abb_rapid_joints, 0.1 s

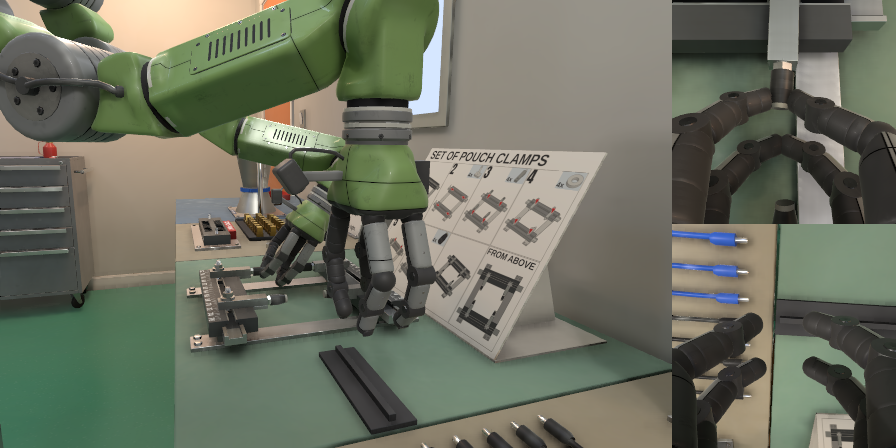R joints 32 -19 71 55 52 -137 -75, 427 -411 124, 0 0 -100, -9 100 0, 27, tips 19 -22 147, 18 21 147, -18 22 146, -18 -22 147. L joints -21 23 36 19 134 145 52, 422 18 35, -58 2 -81, 3 100 0, 5, tips 19 8 144, 18 -14 146, -18 -6 145, -18 3 145. Torso joints 768. Base. Camera 263 -771 273, 33 93 -18, 94 -33 1
T_ROB_R: MoveAbsJ [32.0,-18.6,71.1,55.0,51.8,-136.7,-75.3], vmax, fine, tool0;
T_ROB_R: g_MoveTo 26.5;
T_ROB_R: Set_thumb [18.5,-21.5,146.5];
T_ROB_R: Set_index [18.4,21.0,147.0];
T_ROB_R: Set_middle [-18.4,21.6,146.4];
T_ROB_R: Set_ring [-18.4,-21.7,146.7];
T_ROB_L: MoveAbsJ [-20.8,22.7,35.9,19.3,133.9,144.8,52.2], vmax, fine, tool0;
T_ROB_L: g_MoveTo 5.5;
T_ROB_L: Set_thumb [18.5,7.9,144.5];
T_ROB_L: Set_index [18.4,-13.5,146.5];
T_ROB_L: Set_middle [-18.4,-5.9,145.0];
T_ROB_L: Set_ring [-18.4,2.9,145.1];
Set_torso [767.8];
Set_base [0.0,0.0,0.0];

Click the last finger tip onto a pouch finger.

T_ROB_R: MoveAbsJ [31.8,-18.3,70.9,54.7,51.7,-136.6,-75.3], vmax, fine, tool0;
T_ROB_R: Set_index [18.4,21.5,146.7];
T_ROB_R: Set_middle [-18.4,21.4,147.2];
T_ROB_R: Set_ring [-18.4,-22.3,146.0];
T_ROB_L: MoveAbsJ [-20.7,24.8,33.5,18.9,134.3,143.9,52.5], vmax, fine, tool0;
T_ROB_L: g_MoveTo 0.0;
T_ROB_L: Set_thumb [18.4,-13.0,133.6];
T_ROB_L: Set_index [18.4,22.0,126.0];
T_ROB_L: Set_middle [-18.4,24.6,125.5];
T_ROB_L: Set_ring [-18.4,-27.6,124.6];
Set_base [-0.4,0.0,0.0];
